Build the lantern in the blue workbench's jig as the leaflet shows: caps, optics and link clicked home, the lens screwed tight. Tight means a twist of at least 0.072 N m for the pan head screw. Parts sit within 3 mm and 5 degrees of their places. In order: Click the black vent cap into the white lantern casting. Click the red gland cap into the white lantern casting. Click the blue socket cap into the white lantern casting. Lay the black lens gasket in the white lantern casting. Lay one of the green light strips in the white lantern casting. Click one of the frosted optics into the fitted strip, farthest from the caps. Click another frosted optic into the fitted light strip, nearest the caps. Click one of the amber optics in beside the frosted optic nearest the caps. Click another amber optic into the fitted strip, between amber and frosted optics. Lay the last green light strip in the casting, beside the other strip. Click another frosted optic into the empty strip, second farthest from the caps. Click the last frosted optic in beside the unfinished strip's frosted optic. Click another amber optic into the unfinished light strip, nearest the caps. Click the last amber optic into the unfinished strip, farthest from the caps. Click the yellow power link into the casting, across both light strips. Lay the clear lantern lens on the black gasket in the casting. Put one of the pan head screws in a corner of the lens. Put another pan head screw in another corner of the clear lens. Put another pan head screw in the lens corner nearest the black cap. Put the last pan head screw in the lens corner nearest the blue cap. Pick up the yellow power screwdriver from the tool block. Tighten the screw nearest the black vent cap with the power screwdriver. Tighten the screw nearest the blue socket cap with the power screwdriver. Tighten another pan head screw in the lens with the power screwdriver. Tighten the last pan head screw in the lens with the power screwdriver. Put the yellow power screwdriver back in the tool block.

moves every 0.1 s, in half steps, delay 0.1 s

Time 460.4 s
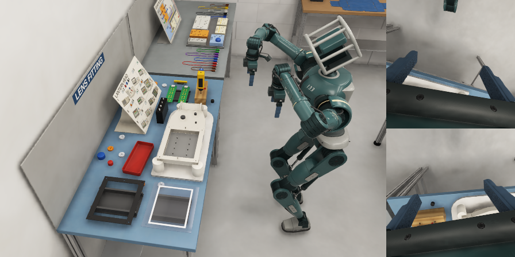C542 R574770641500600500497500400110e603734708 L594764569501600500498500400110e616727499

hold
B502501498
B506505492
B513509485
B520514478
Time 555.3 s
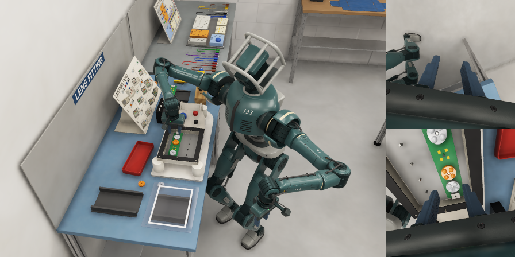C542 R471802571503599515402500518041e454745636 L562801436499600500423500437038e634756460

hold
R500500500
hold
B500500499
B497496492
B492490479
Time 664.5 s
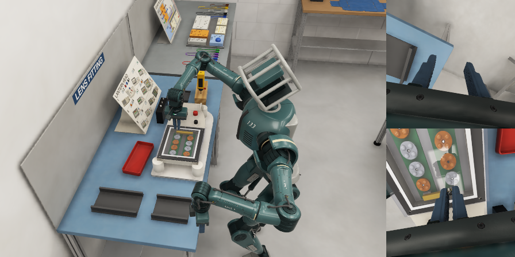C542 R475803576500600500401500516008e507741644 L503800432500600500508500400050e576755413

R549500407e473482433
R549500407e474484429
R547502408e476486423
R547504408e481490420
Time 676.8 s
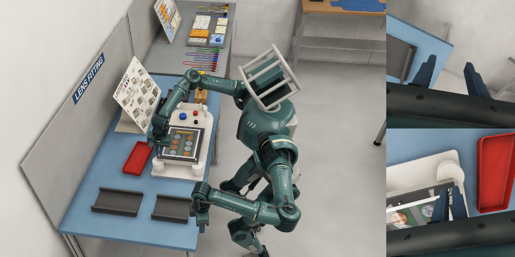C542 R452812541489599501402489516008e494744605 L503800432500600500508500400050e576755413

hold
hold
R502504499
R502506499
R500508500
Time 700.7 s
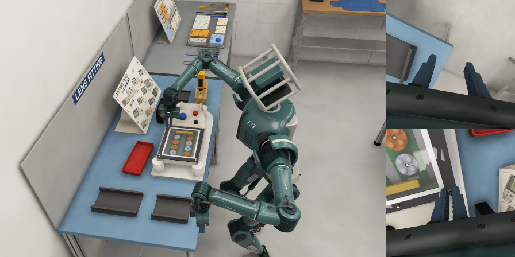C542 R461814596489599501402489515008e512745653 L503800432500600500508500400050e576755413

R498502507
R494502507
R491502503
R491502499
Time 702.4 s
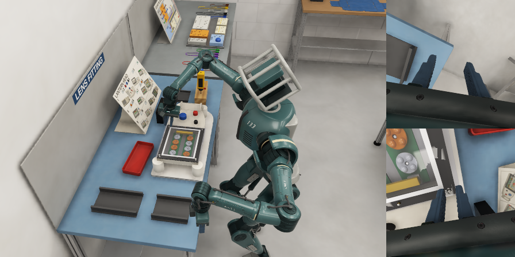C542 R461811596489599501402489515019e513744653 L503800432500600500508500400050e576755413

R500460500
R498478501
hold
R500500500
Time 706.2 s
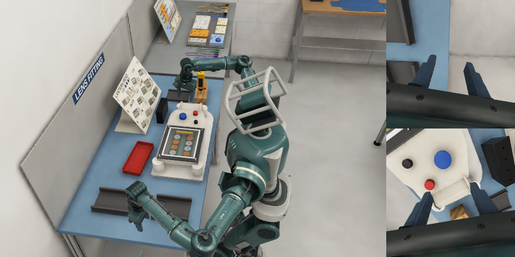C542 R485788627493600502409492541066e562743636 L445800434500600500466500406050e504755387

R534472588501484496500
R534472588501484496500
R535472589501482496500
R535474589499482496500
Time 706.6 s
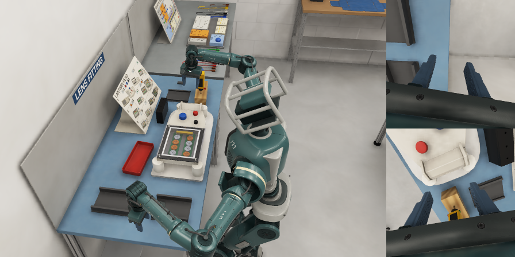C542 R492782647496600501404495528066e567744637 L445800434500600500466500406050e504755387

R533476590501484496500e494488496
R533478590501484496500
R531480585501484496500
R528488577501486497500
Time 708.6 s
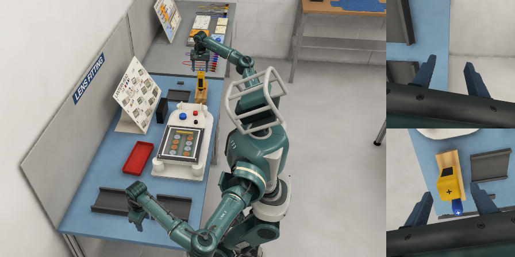C542 R505782680499600500400499509066e565745637 L445800434500600500466500406050e504755387

R500572500
R500564500
R500552500500498500500
R500538500
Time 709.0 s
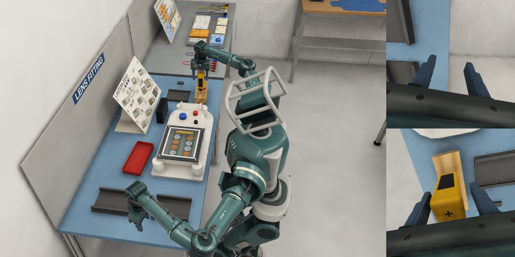C542 R505797680500600500400500509066e568751639 L445800434500600500466500406050e504755387

R500520500
hold
R500500500
R500500500500500500460
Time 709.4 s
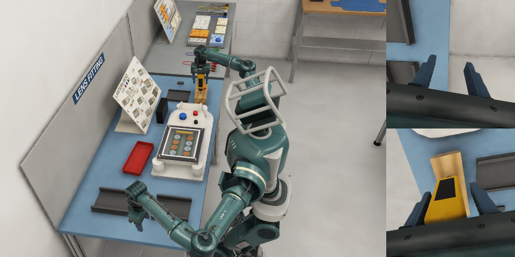C542 R505802680500600500400500508066e568753639 L445800434500600500466500406050e504755387

R500500500500500500460
R500500500500500500460
R500500500500500500460
R500500500500500500460
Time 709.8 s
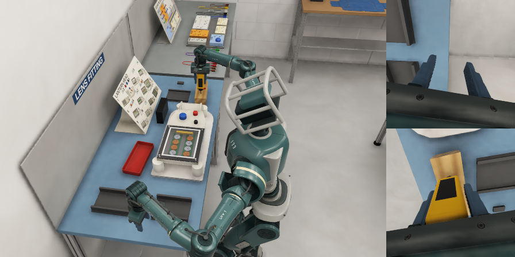C542 R505802680500600500400500508043e568753639 L445800434500600500466500406050e504755387

R497500499500500500460
R498500501500500500490
R500500500500500500490
R500500500500500500490
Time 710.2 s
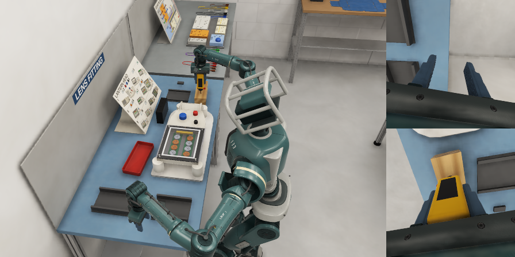C542 R505802680500600500400500508042e568753639 L445800434500600500466500406050e504755387

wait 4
R498500501
R499496503
R499480503e499488496
R498460501e500480494
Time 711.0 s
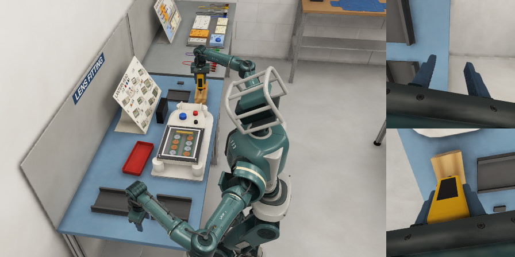C542 R505802680501600500400501508042e568753639 L445800434500600500466500406050e504755387

R500444500
R500434500
R500432500
R499434496
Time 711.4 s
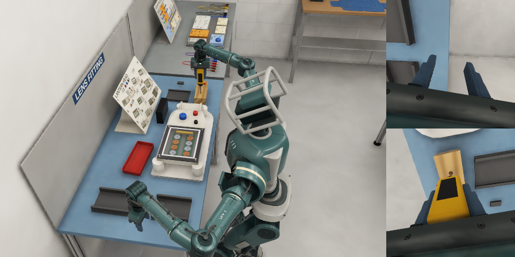C542 R505792680500600500400500508042e566748638 L445800434500600500466500406050e504755387

R499430479
R500424460500502500500
R501430438
R500446419500502500500
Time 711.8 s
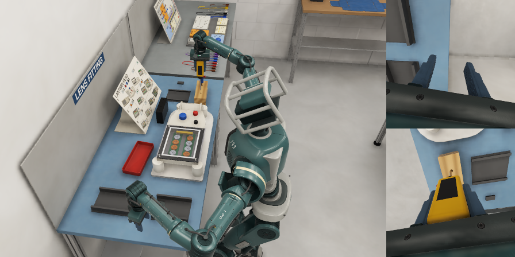C542 R505776676500600500400500509042e565743636 L445800434500600500466500406050e504755387

R501460410
R502468406498502501500e528494500
R500476402498504501500e525496499
R500480400e515496499
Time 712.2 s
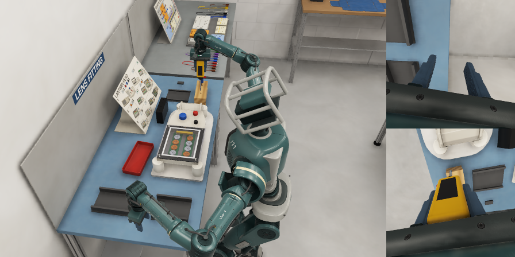C542 R505766657500600501401500510042e572741637 L445800434500600500466500406050e504755387

R500484400e508494497
R500488400498502501500e503492497
R501492397e497490497
R501496397498502501500e494486496
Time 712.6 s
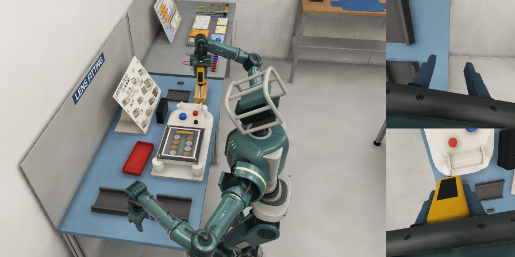C542 R506763635500600501401499512042e574740636 L445800434500600500466500406050e504755387

R499498398
R499500398497502499500
R500506396
R499510398498502501500e478474487
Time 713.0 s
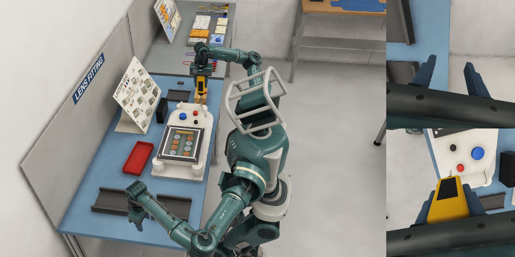C542 R506763613500600501401500514042e572737635 L445800434500600500466500406050e504755387

R499516404e478474487
R501524415497502499500e474478488
R501532444497502499500
R500532472
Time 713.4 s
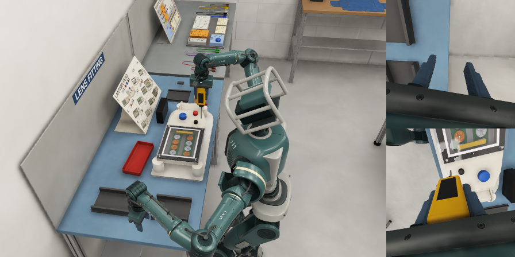C542 R506767592500600501401500515042e567731632 L445800434500600500466500406050e504755387

R500520489
hold
hold
hold
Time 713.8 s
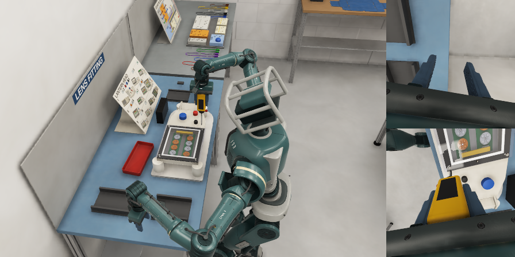C542 R506771589500600500401500515042e565732632 L445800434500600500466500406050e504755387

R501512497
R503524497
R504518499
R502506499
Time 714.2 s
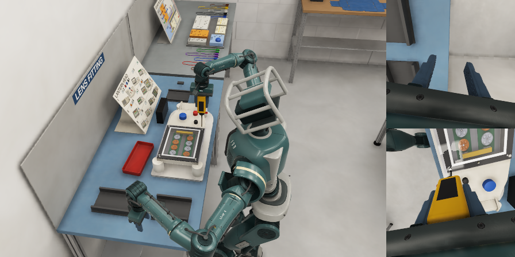C542 R507775588500600500401500515042e565733633 L445800434500600500466500406050e504755387

R502506499
R500514500
R500516500
R500514500
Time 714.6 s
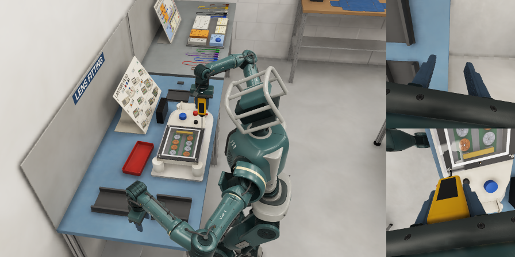C542 R507777588500600500401500515042e566734633 L445800434500600500466500406050e504755387

R500514500
R500520500
R498520501
hold
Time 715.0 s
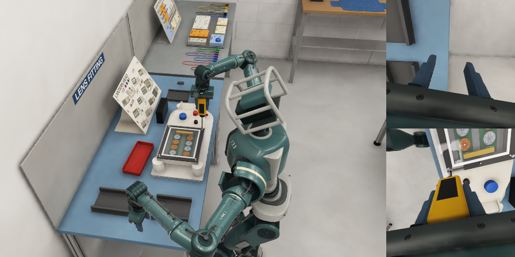C542 R507778588500600501401499515042e566735634 L445800434500600500466500406050e504755387

hold
hold
hold
R498520501
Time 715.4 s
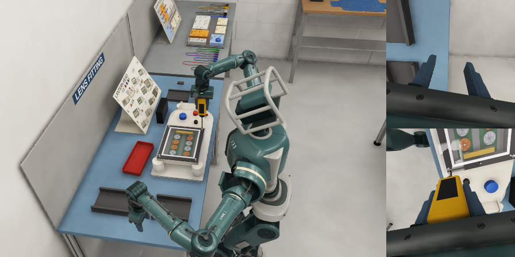C542 R507778588500600501401500515042e565735634 L445800434500600500466500406050e504755387

hold
hold
R499520503
hold
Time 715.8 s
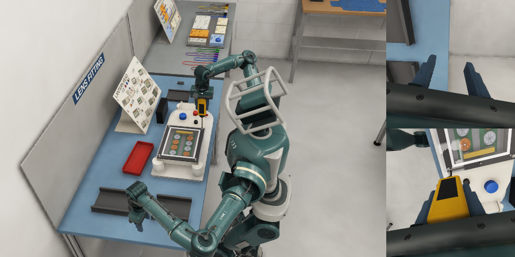C542 R507778588500600501401500515042e565735634 L445800434500600500466500406050e504755387

hold
R498520501
hold
hold
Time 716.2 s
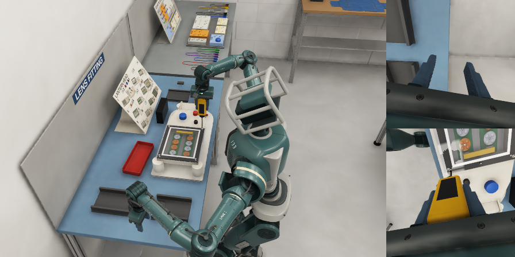C542 R507778588500600501401500515042e565735634 L445800434500600500466500406050e504755387

hold
hold
hold
hold
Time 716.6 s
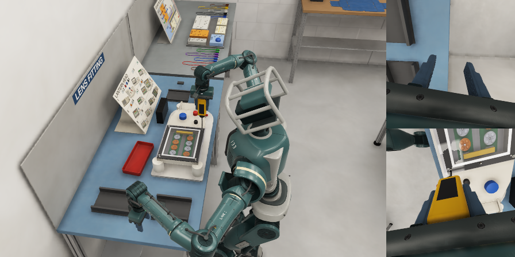C542 R507778588500600501401500515042e565735634 L445800434500600500466500406050e504755387

hold
R500518500
hold
R498518501
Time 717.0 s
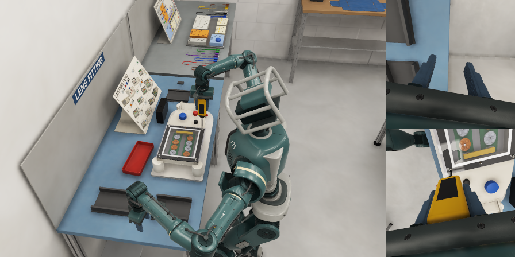C542 R507778588500600501401500515042e565735634 L445800434500600500466500406050e504755387

hold
hold
R499518503
hold
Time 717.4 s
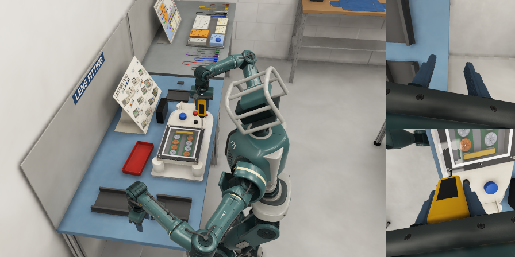C542 R507778588500600501401500513042e565735634 L445800434500600500466500406050e504755387

hold
hold
R499520503
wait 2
R498512501
R500504500
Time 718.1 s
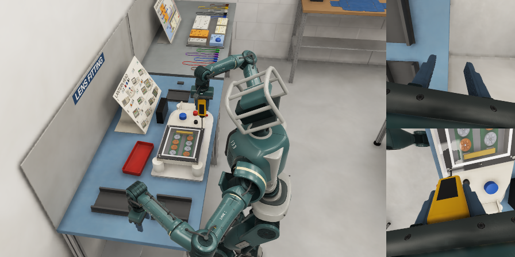C542 R507778588500600501401500514042e565735634 L445800434500600500466500406050e504755387

R500502500500502500500
R500498500500500500500
R500484500
R494468502500500500500e499482492
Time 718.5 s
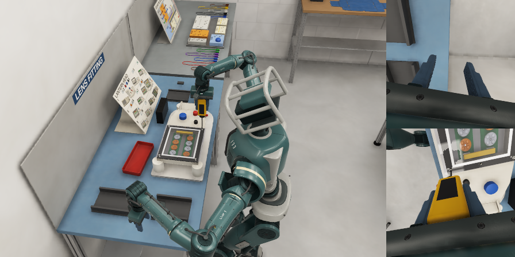C542 R507778588500600501401500513042e565735634 L445800434500600500466500406050e504755387

R463452505e478466480
R429460509
R407472513502502499500
R399480516
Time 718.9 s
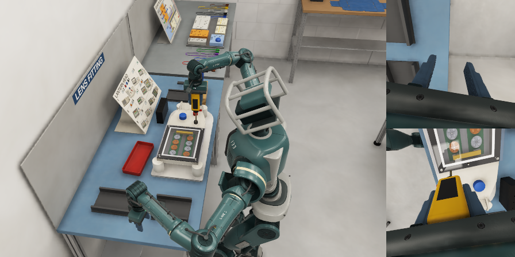C542 R496770590501600501401500514042e560730630 L445800434500600500466500406050e504755387

R397486516
R397490516e427488458
R401496515e428492454
R407504513501502502500e430500455
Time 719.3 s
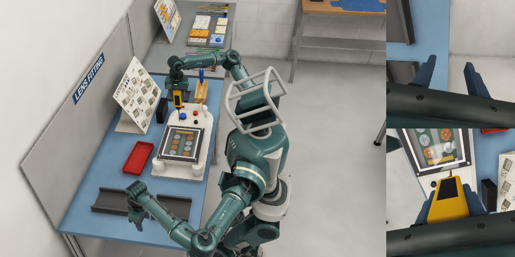C542 R473767593501600501401501514042e543727622 L445800434500600500466500406050e504755387

R435516509
R466524506
R487516505
hold
